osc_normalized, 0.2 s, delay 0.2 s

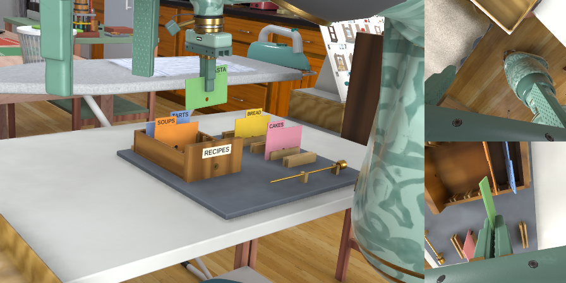R 554 -296 171, -4 -6 -100, 90 -44 -1, 3. L 324 398 321, 0 0 -100, 0 -100 0, 110. Base. Camera 39 786 407, 40 -87 -29, -90 -43 7

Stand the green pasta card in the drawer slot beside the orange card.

[0.017, 0.154, -0.134, -0.004, 0.006, -0.001, 1.00, 0.000, 0.000, 0.000, 0.000, 0.000, 0.000, -1.00, 0.000, 0.000, 0.000]
